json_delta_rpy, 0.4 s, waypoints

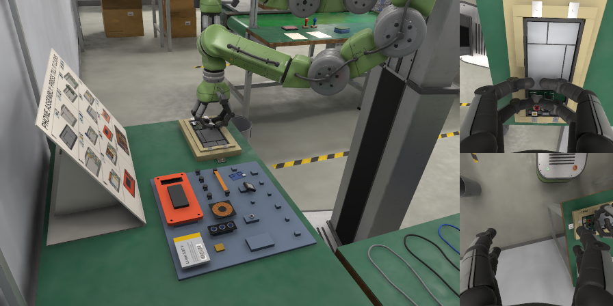R 472 -241 213, 0 0 -100, 0 100 0, 126, tips 18 -74 147, 18 74 147, -18 74 147, -18 -74 147. L 478 8 26, 0 1 -100, 97 24 0, 6, tips 18 12 131, 18 -11 131, -18 -11 131, -18 11 131. Camera 558 938 537, -12 -83 -54, -99 12 5

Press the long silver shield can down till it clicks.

{"right": {"position": {"x": 0.0, "y": -0.1, "z": 0.0}}, "left": {"position": {"x": -0.9, "y": 0.2, "z": -4.6}, "grip": 0.00, "thumb": {"thumb_x": 0.0, "thumb_y": -6.1, "thumb_z": 0.1}, "index": {"index_x": 0.0, "index_y": 6.5, "index_z": 0.0}, "middle": {"middle_x": 0.0, "middle_y": 6.5, "middle_z": 0.0}, "ring": {"ring_x": 0.0, "ring_y": -6.5, "ring_z": 0.0}}}
